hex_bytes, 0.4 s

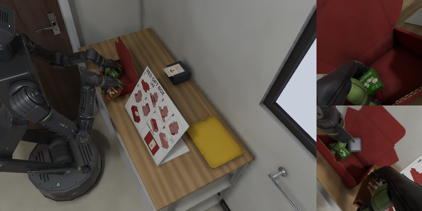R -237 1077 933, 3 100 2, 73 -3 69, 81, tips 16 -2 125, 21 95 127, 4 93 126, -12 94 122, -28 93 108. L -256 1163 1135, 1 100 1, -89 1 -46, 80, tips 17 0 125, 21 -95 126, 4 -96 125, -12 -96 121, -28 -93 108. Base. Camera 1188, 2 79 61, 100 -3 0

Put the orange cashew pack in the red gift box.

80080080080080080050580080080080080080080080080080080080080080080080280183280080080030580187C7F38007C87FC7FD7E77FF7FE7DF7FD800800800800800800
